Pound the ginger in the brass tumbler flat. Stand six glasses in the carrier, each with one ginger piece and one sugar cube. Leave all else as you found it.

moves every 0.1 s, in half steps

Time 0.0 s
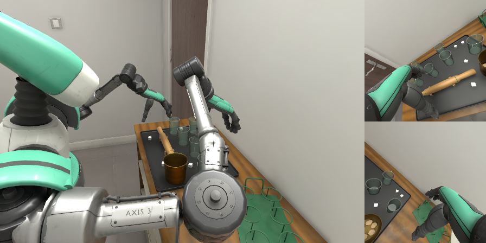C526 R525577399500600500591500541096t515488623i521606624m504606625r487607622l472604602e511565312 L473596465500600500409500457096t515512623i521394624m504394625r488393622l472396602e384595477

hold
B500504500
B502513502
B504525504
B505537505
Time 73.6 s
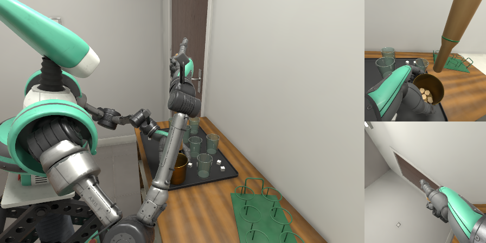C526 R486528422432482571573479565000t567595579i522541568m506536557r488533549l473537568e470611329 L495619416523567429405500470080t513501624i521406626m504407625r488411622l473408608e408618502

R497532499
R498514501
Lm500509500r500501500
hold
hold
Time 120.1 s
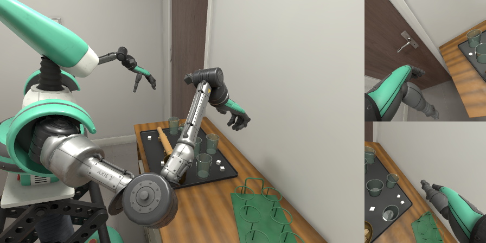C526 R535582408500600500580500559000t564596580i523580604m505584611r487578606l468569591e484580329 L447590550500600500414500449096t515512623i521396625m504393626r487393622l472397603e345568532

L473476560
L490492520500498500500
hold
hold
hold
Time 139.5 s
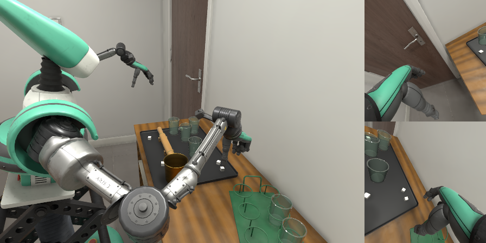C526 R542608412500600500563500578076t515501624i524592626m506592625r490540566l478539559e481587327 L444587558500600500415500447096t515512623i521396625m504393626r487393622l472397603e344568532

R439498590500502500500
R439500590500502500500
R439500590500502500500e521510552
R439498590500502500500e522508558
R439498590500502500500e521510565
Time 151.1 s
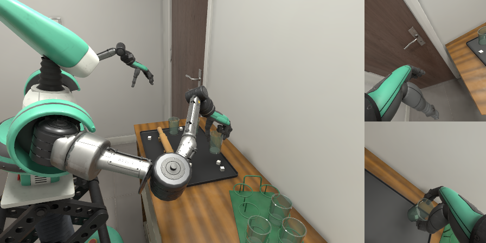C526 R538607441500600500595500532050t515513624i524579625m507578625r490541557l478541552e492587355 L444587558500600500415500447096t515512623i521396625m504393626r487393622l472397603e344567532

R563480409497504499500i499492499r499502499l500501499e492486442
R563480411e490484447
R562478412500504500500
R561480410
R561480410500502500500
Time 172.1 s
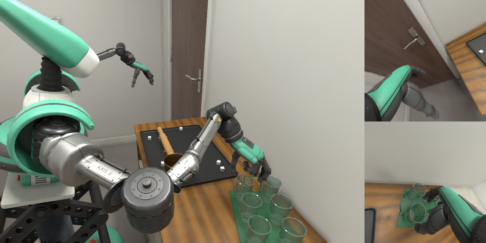C526 R553609388500600500592500460069t515504624i523590625m506585624r490540565l479538559e484576327 L444587558500600500415500447096t515512623i521396625m504393626r487393622l472397603e344568532

Rt500488500i494512500m499461473
Rt500486498i493512498m501463458
Rt501490498i495509498m502479465r500500501
Rt500494499m501494482l500501501
Rm500498493
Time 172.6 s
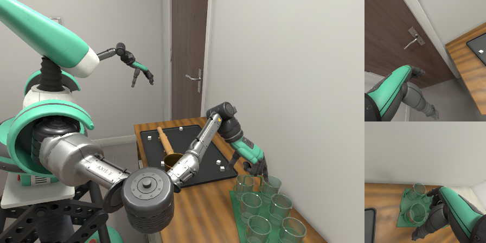C526 R553609388500600500592500460072t515488623i516606624m506544579r490540566l479539560e484576327 L444587558500600500415500447096t515512623i521396625m504393626r487393622l472397603e344568532

Rm500499495
Rm500500496
R496502511t500506502i499490502
R487510546t500511502i499485502
R478518582t500514501i500484501
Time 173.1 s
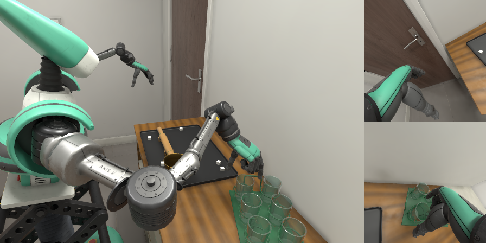C526 R551610394500600500592500460057t515496625i515593626m506544574r490540566l479539560e485577329 L444587557500600500415500447096t515512623i521396625m504393626r487393622l472397603e344568532

R474522597t500510500i500488500e530512566
R472522598t500508499i500489500e527510569
R473520595t500510500i500488500e524510573
R473524595t500511500i500488500e522514576
R473524595t500511500i500489500
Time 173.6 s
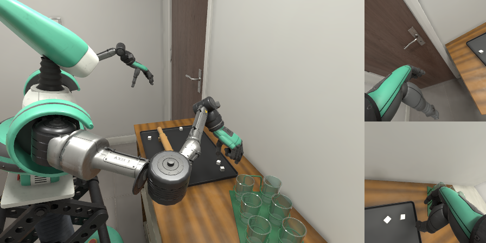C526 R544617419500600500592500460031t515513625i515574626m506543574r490540566l479539560e492580348 L444587558500600500415500447096t515512623i521396625m504393626r487393622l472397603e344567532

R474532593t500510500i500494500
R478548582t500509500i500497500
R482552562t500500499i500496499l500500499
R489532532t500500499i500499500
Rt500501500
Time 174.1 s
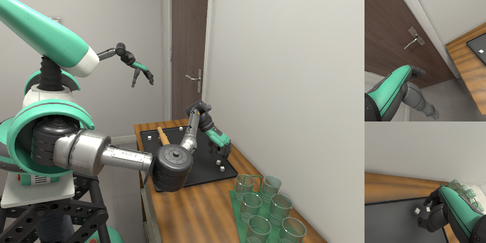C526 R539626435500600500592500460022t515520624i515569625m506543574r490540566l478539559e493586363 L444587558500600500415500447096t515512623i521396625m504393626r487393622l472397603e344567532

Rt501507500i501495499m500500499r500500499
Rt501512498i501489497m500500497r500500497l501500498
R501504502t500502500i500501500m500500501r499500500l500500501
R502518504m500500501r500500501l500500501
R504530505t499499501i499502501
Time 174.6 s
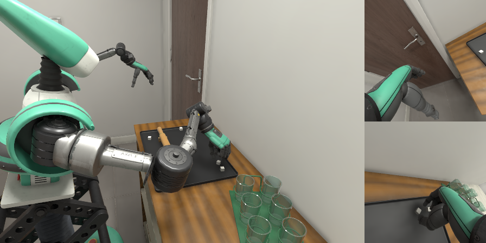C526 R540629436500600500592500460015t515526624i516568625m506543574r490540566l478539559e493586364 L444587558500600500415500447096t515512623i521396625m504393626r487393622l472397603e344567532

R504534503t500503501
R500530500t500505500i500496500
R499518498t500505500i500497500e501502497
R500506500t500505500i500496500e502496499
R500506500i500496500
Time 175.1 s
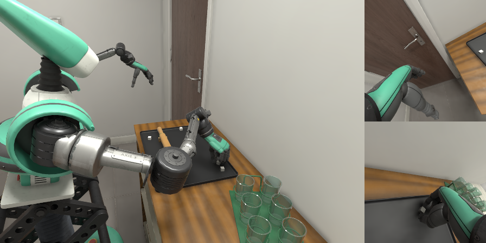C526 R540633436500600500592500460007t515531625i515563625m506543574r490540566l478539559e492588364 L443587558500600500415500447096t515512623i521396625m504393626r487393622l472397603e344568532

Rt500505500i500496500
Rt500506499i500496500
Rt501507499i501496500
Rt500503499i500499500
Rt501506498i501496498r500500499
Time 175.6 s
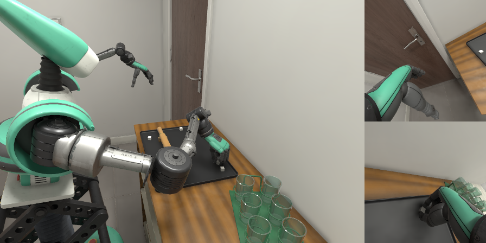C526 R540633436500600500592500460004t515533625i516559625m506543574r490540566l478539559e492588364 L443587558500600500415500447096t515512623i521396625m504393626r487393622l472397603e344567532

R502498490t501510497i501492497m500500497r500500497l501500498
R509472469t502513496i502489496
R516448446m500500497r500500497l501500497
R519440429m500500497r500500497
R518448418m500500497r500500497l500500498
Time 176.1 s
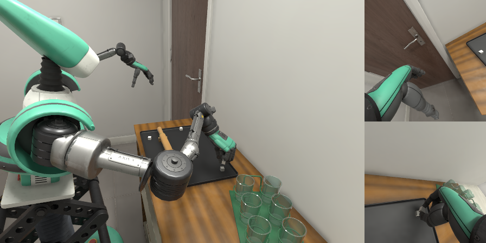C526 R543624424500600500592500460002t515535624i516558625m506544569r491540561l479539556e492585355 L444587558500600500415500447096t515512623i521396625m504393626r487393622l472397603e344567532

R521454414m500500497r500500497l500500498e490474429
R523456415e487472433
R521456416m500500497r500501497l500501498
R520454417
R521454416m500500497l500501498
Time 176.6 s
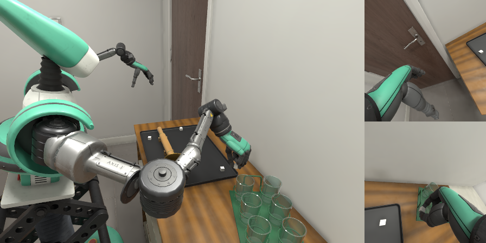C526 R548613404500600500592500460002t515535624i516558625m506544566r491540558l479540553e489579337 L444587558500600500415500447096t515512623i521396625m504393626r487393622l472397603e344567532

R522464418r499501499l500501498
R520488423
R515512439t501507498i501493498m500501499
R508526467t500502500i500498500m500500501r501500500l500500501
R502524490t500499500i500501500l500499501
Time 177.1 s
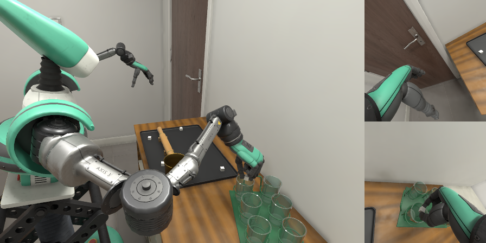C526 R553612387500600500592501460003t514534624i516560625m507544564r491541557l478541552e483577326 L444587558500600500415500447096t515512623i521396625m504393626r487393622l472397603e344567532

R500516500t500499500i500501500
Rt500498500i500502500r500499500
R500502500t501498500i500502500
Rt501497500i500503500
Rt500497500i499503500m500500502r499500503l501500502
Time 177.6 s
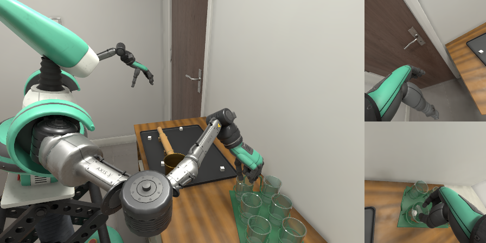C526 R553614387500600500592500460008t515530624i516563625m507544565r491540557l478540553e483578326 L444587558500600500415500447096t515512623i521396625m504393626r487393622l472397603e344567532

Rr499499504l500500503
R496496506500498500500t500497500i499503500m500500507r500499504l500499503
R492486529500488500500t500495500i499505500r500501504l500500502
R486480554500476500500r500501504l500500502e512490516
R481490571499470498500m500500502
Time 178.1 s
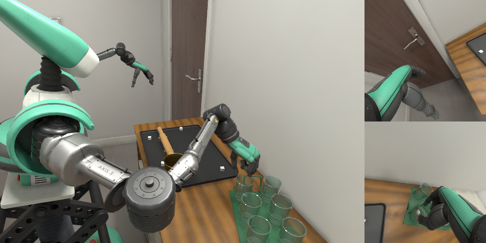C526 R551611395500600500596500471016t515525624i515569625m507544572r490540564l478540557e484577328 L444587558500600500415500447096t515512623i521396625m504393626r487393622l472397603e344567532

R480508577499468498500i500501500m500500502r500500502l500500502
R480520577500466500500
R479524575501464502500r500500501
R479528575500466500500l501499502
R481536574502466499500l501499501
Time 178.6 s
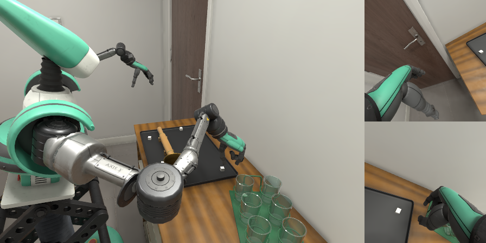C526 R545617415500600499600500501017t515524624i515569625m507543574r490540566l479539559e488580335 L444587558500600500415500447096t515512623i521396625m504393626r487393622l472397603e344568532

R482550569502470499500
R485556556501474502500
R491536531
R495512509502496499500
hold
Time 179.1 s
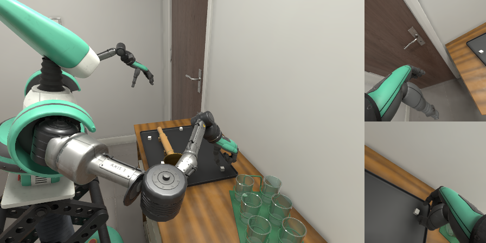C526 R543626425500600500599500516017t515524624i515569625m507543574r490540566l479539559e489584340 L444587558500600500415500447096t515512623i521396625m504393626r487393622l472397603e344568532

hold
R500512504
R497526508t500503500i500497500
R496534506t500505500i500495500e500504504
R499530503t500505500i500495500
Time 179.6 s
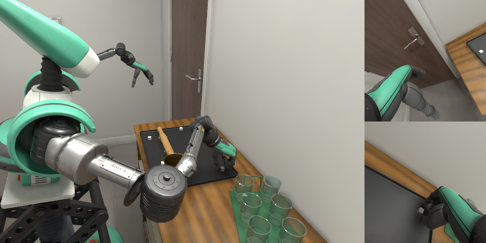C526 R542631426500600500599500516012t515528624i515566626m507543574r490540566l479539559e489585341 L444587558500600500415500447096t515512623i521396625m504393626r487393622l472397603e344568532

R500518500t500505500i500495500
R500510500t500504500i500495500
R500502500t500504500i500494500
Rt500504500i501494500
Rt500504500i501493500
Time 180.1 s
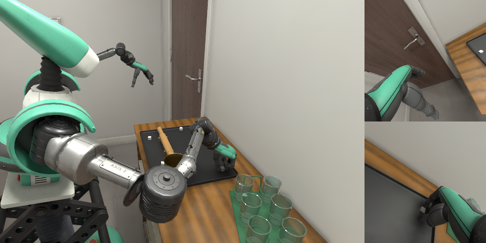C526 R542633426500600500599499516004t515533625i515560626m507543574r490540566l479539559e489586341 L444587558500600500415500447096t515512623i521396625m504393626r487393622l472397603e344567532

Rt500501500i500496499
Rt500506498i501492497m500500499r500500499l500500499
Rt501511496i502489495m500500497r500500497l500500497
R501496497t502512496i502489496l501500497
R514470482t502513496i502489496m500500497r500500497
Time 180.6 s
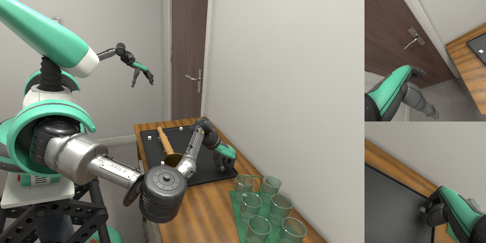C526 R543633425500600500599500516002t515534624i516558625m507544571r490540563l479539557e489586341 L444587558500600500415500447096t515512623i521396625m504393626r487393622l472397603e344568532

R528440466m500500497r500500497l501501498
R540432449500502500500m500500497r500500497l500500498
R548442439
R554452433500502500500m500500497r500500497l500500498
R558458432500502500500
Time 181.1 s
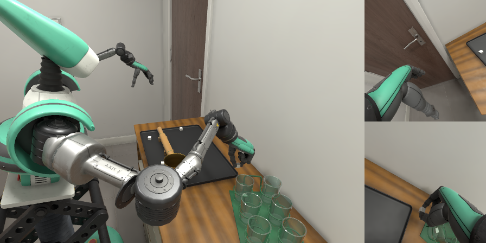C526 R555618411500600500599500515002t515534624i516558625m507544567r491540559l479539553e487580334 L444587558500600500415500447096t515512623i521396625m504393626r487393622l472397603e344568532

R557460430500504500500m500500497r500501497l500501498
R556460428e494478483
R556464428499504498500m500501497l500501499e496478487
R557468430r499501499l500501499
R554490433500502500500
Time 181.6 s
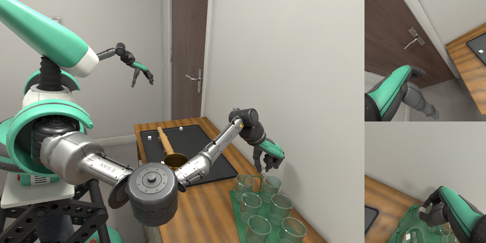C526 R570608392500600500599500512002t515534624i516558625m507545563r490541557l478541551e485576330 L444587558500600500415500447096t515512623i521396625m504393626r487393622l472397603e344567532

R549508441500502500500t501509497i501492497
R529522464t500503499i500497499r501500500
R509522487t500499500i500501500m500500501
R499516498t500499500i500501500
R498508501t500498500i500501500
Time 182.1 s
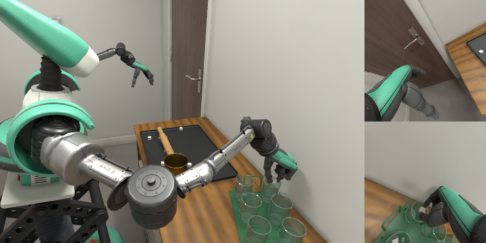C526 R575613386500600500599500511005t515532624i516560626m507545564r491541556l478541551e485577329 L444587558500600500415500447096t515512623i521396625m504393626r487393622l472397603e344567532

Rt500498500i500502500
Rt500495500i499505500m500499501r499499502l500499501
Rt500497500m500501503r500498503l501498503
Rm500499506r499499506l500498505
R496498502m499500505r500500504
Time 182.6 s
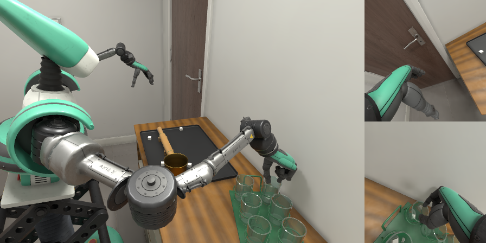C526 R575613386500600500599500511011t515528624i515565626m507544568r490540561l478539555e485577329 L444587558500600500415500447096t515512623i521396625m504393626r487393622l472397603e344567532

R475482521500492500500m499501504l500500502
R449466545500482500500t500498500i500501500m500500502r500500502l501500502
R429470564500474500500t500496500i500504500m500500502
R420490573500472500500m500500502r500500502l500500502
R414504575501472502500m500500502r500500502l500500502e496498493
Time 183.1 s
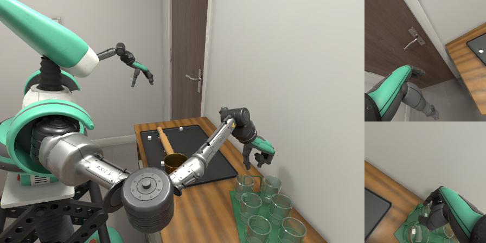C526 R561608398501600500596499527016t514525624i515568626m506545572r490540564l479539558e484576327 L444587558500600500415500447096t515512623i521396625m504393626r487393622l472397603e344567532

R414510575501470502500e498498496
R416508574501470502500m500499501r500500501
R417508576501470502500m500499501
R417508576500470500500
R416510574500470500500
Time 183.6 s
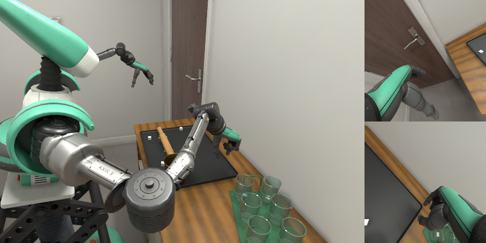C526 R539611418501600500586499552017t514525624i515569626m506544574r490540566l479539559e484578328 L444587558500600500415500447096t515512623i521396625m504393626r487393622l472397603e344567532

R416510574501470502500
R416508574501470502500e515506531
R414508575501470502500e518504536
R416508574500472500500
R416510574500472500500
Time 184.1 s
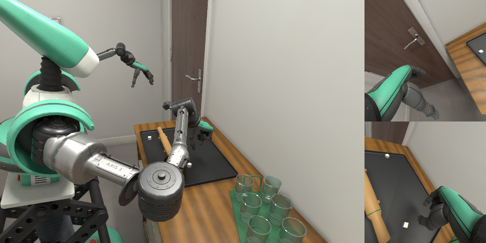C526 R515614439501600500567500574017t514525624i515569626m507544574r490540566l479539559e488580336 L444587558500600500415500447096t515512623i521396625m504393626r487393622l472397603e344568532

R416508574500470500500
R416508574501470502500
R416508574501470502500e515508562
R416508574500470500500e514506565
R416508574500472500500e511508573
